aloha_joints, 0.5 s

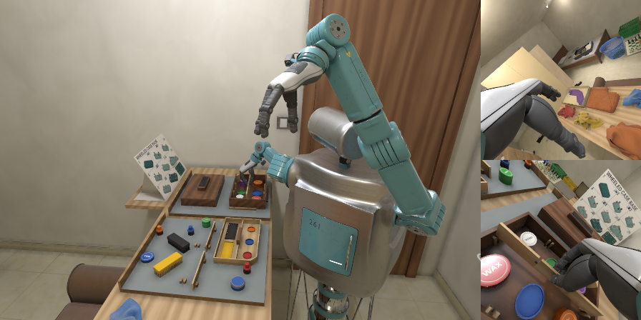R joints -48 7 111 93 70 -90 -38, -182 -619 94, -10 10 -99, 58 -80 -14, 0, tips 16 38 124, 24 52 126, 6 53 125. L joints 145 -14 -35 30 40 -115 33, 448 7 676, 19 0 -98, -98 0 -19, 96, tips 15 12 123, 21 -106 124, 4 -106 125. Torso joints 338. Base. Camera 919 335 847, -68 -62 -39, -67 74 -1
[2.531, -0.250, -0.612, 0.528, 0.693, -2.008, 0.579, 1.00, 0.015, 0.012, 0.123, 0.021, -0.106, 0.124, 0.004, -0.106, 0.125, -0.837, 0.120, 1.943, 1.620, 1.216, -1.565, -0.663, 0.00, 0.016, 0.038, 0.124, 0.024, 0.052, 0.126, 0.006, 0.053, 0.125, 0.338, 0.000, 0.000, 0.000]

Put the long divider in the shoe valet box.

[2.532, -0.250, -0.612, 0.526, 0.693, -2.007, 0.579, 1.00, 0.015, 0.012, 0.123, 0.021, -0.106, 0.124, 0.004, -0.106, 0.125, -0.767, 0.053, 2.000, 1.628, 1.282, -1.491, -0.763, 0.00, 0.018, 0.053, 0.118, 0.021, 0.043, 0.122, 0.006, 0.045, 0.122, 0.338, 0.000, 0.000, 0.000]
